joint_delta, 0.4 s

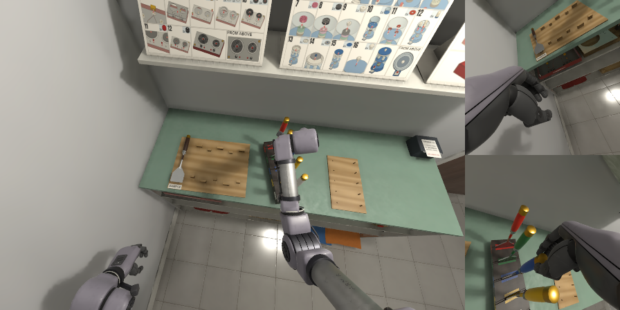R joints 20 -4 92 -27 -83 39, 560 -314 322, 0 1 -100, 74 -67 -1, 16, tips 14 31 124, 22 60 125, 5 63 125, -11 40 59, -27 38 54. L joints -50 28 132 10 -55 20, 195 337 214, -21 0 -98, -98 4 21, 26, tips 15 -26 124, 22 -68 126, 5 -68 126, -11 -40 66, -27 -38 59. Torso joints 761. Base. Camera 222 -7 993, 44 -5 -90, -11 -99 0

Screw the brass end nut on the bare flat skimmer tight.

R634462254335301999485t502516495i499492497m500491496r500501498l500501498 L499502500501501502501t500500500i500500500m500500500r500500500l500500499
